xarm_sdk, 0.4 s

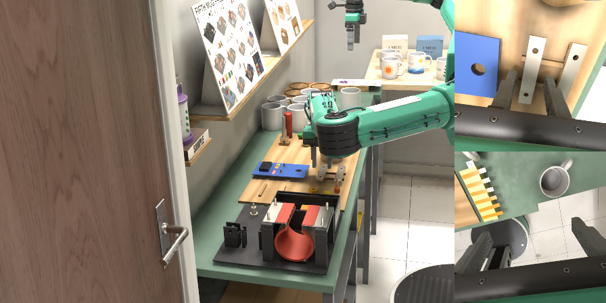R 517 -398 306, 0 0 -100, 0 -100 0, 110. L 498 175 52, 0 0 -100, -100 -9 0, 38. Base. Camera 69 1851 849, 38 -84 -39, -92 -38 -7
right.set_servo_cartesian([516.6, -397.9, 306.3, -179.9, 0.1, 0.0])
right.set_gripper_position(850)
left.set_servo_cartesian([497.9, 175.5, 51.9, 179.8, 0.2, -84.8])
left.set_gripper_position(291)
base.move(0.0, 0.0, 0.0)

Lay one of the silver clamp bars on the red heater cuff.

right.set_servo_cartesian([516.5, -397.9, 306.3, -180.0, 0.0, 0.0])
left.set_servo_cartesian([497.4, 176.9, 32.2, 179.8, 0.2, -84.8])
base.move(0.0, 0.1, 0.0)
